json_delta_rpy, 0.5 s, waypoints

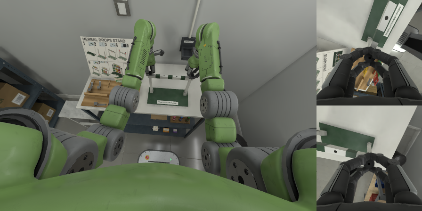R 594 -168 231, 0 0 -100, 26 -97 0, 0, tips 19 -2 144, 18 4 145, -18 5 145, -18 -6 146. L 600 95 230, -1 -1 -100, -94 -34 1, 0, tips 20 2 145, 18 -4 146, -18 -1 145, -18 5 147. Base. Head 4 63. Camera 97 4 789, 44 3 -90, 7 -100 0

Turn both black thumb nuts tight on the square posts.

{"right": {"position": {"x": 0.4, "y": 0.1, "z": -0.3}, "rotation": {"roll": 0.0, "pitch": 0.1, "yaw": -60.8}, "thumb": {"thumb_x": -1.0, "thumb_y": 12.0, "thumb_z": -6.0}, "index": {"index_x": 0.0, "index_y": -20.0, "index_z": -11.0}, "middle": {"middle_x": 0.0, "middle_y": -21.0, "middle_z": -12.0}, "ring": {"ring_x": 0.0, "ring_y": 22.9, "ring_z": -13.0}}, "left": {"position": {"x": -1.8, "y": -1.1, "z": -1.0}, "rotation": {"roll": 0.3, "pitch": -0.6, "yaw": -59.9}, "thumb": {"thumb_x": -1.0, "thumb_y": -13.6, "thumb_z": -7.6}, "index": {"index_x": 0.0, "index_y": 22.4, "index_z": -13.2}, "middle": {"middle_x": 0.0, "middle_y": 21.7, "middle_z": -12.8}, "ring": {"ring_x": 0.0, "ring_y": -24.7, "ring_z": -14.2}}}
